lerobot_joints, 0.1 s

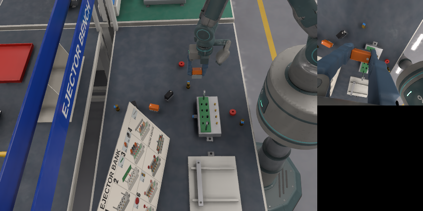R joints 11 36 130 0 13 -111, 427 -79 194, 1 0 -100, -99 -16 -1, 43. Torso joints 428. Base. Camera 399 793 1227, 15 -54 -83, -98 -18 -6
{"j1.pos": 11.3, "j2.pos": 36.3, "j3.pos": 129.8, "j4.pos": -0.1, "j5.pos": 13.4, "j6.pos": -110.6, "grip.pos": 48, "t1.pos": 427.7, "forward.pos": 0.0, "left.pos": 0.0, "turn_left.pos": 0.0}

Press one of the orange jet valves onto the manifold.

{"j1.pos": 11.4, "j2.pos": 36.4, "j3.pos": 129.6, "j4.pos": 0.0, "j5.pos": 13.5, "j6.pos": -110.7, "grip.pos": 36, "t1.pos": 427.7, "forward.pos": -25.3, "left.pos": 37.9, "turn_left.pos": 0.0}
